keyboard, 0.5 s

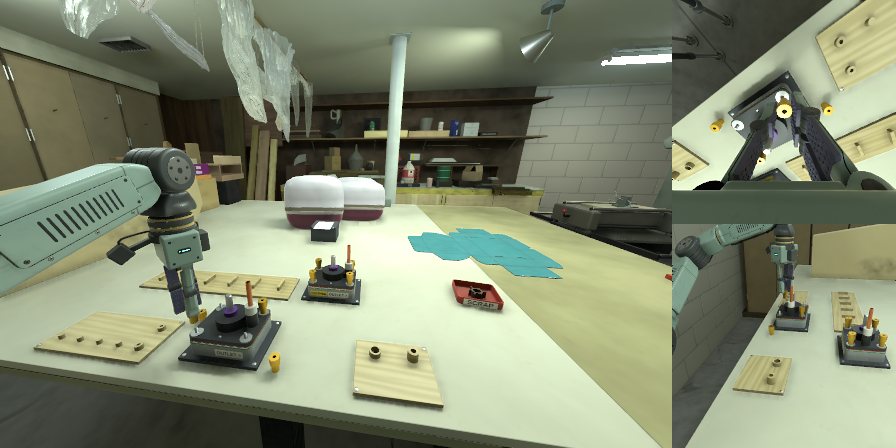R -277 263 364, 0 100 0, -74 0 67, 18. Base. Camera 376, 0 28 96, 100 0 0

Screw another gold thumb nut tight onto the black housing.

> d3 f9 q2 x6
